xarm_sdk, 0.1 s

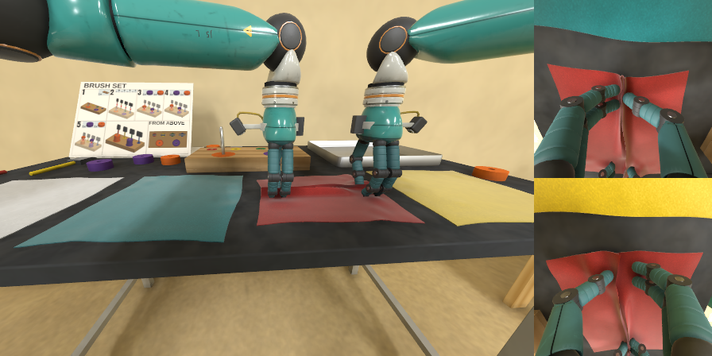R 524 -199 17, -1 0 -100, -100 -7 1, 25, tips 0 -22 145, 12 20 146, -12 20 146. L 509 -19 15, -1 1 -100, 100 5 -1, 3, tips 0 9 143, 12 -12 144, -12 -11 144. Base. Head 0 20. Camera 191 0 153, 94 0 -34, 0 -100 0
right.set_servo_cartesian([523.7, -199.3, 16.8, 179.2, -0.1, -85.8])
right.set_gripper_position(170)
right.move_thumb(0.0, -22.2, 145.3)
right.move_index(11.5, 20.3, 146.2)
right.move_middle(-11.5, 20.1, 146.3)
left.set_servo_cartesian([509.4, -19.2, 14.8, -179.4, -0.7, 92.9])
left.set_gripper_position(20)
left.move_thumb(0.0, 8.6, 142.6)
left.move_index(11.5, -11.9, 144.4)
left.move_middle(-11.5, -11.0, 144.2)
base.move(0.0, 0.0, 0.0)
head.move(0.0, 20.1)

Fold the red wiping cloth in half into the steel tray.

right.set_servo_cartesian([523.3, -200.1, 12.3, 178.9, -0.2, -85.8])
right.set_gripper_position(41)
right.move_thumb(0.0, -9.0, 140.7)
right.move_index(11.5, 10.3, 143.2)
right.move_middle(-11.5, 10.1, 143.3)
left.set_servo_cartesian([510.0, -19.3, 10.4, -179.3, -0.7, 92.9])
left.set_gripper_position(74)
left.move_thumb(0.0, 12.9, 144.3)
left.move_index(11.5, -13.8, 145.6)
left.move_middle(-11.5, -14.8, 145.8)
